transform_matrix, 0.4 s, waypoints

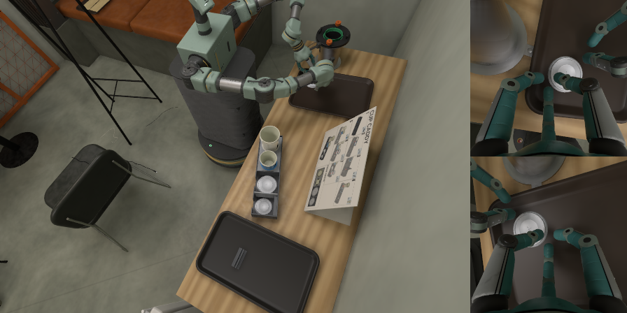R 597 121 48, -8 51 -85, 75 -53 -39, 20, tips 0 -18 146, 16 9 146, -15 9 146. L 521 188 48, 52 -1 -85, 62 -68 39, 20, tips 0 18 147, 15 -9 147, -15 -9 146. Base. Camera 728 -871 1130, -31 35 -89, 90 42 -15
right matrix: 0.655 0.751 -0.078 0.597 0.673 -0.533 0.513 0.121 0.344 -0.389 -0.855 0.048; gripper: 0.020; thumb: 0.000 -0.018 0.146; index: 0.016 0.009 0.146; middle: -0.015 0.009 0.146
left matrix: 0.581 0.624 0.522 0.521 0.738 -0.675 -0.014 0.188 0.344 0.393 -0.853 0.048; gripper: 0.020; thumb: 0.000 0.018 0.147; index: 0.015 -0.009 0.147; middle: -0.015 -0.009 0.146
base: 0.000 0.000 0.000

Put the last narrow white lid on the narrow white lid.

right matrix: 0.660 0.748 -0.070 0.595 0.665 -0.537 0.519 0.122 0.350 -0.389 -0.852 0.033
left matrix: 0.581 0.625 0.521 0.521 0.738 -0.675 -0.014 0.187 0.344 0.393 -0.853 0.033; thumb: 0.000 0.019 0.146; middle: -0.016 -0.009 0.147
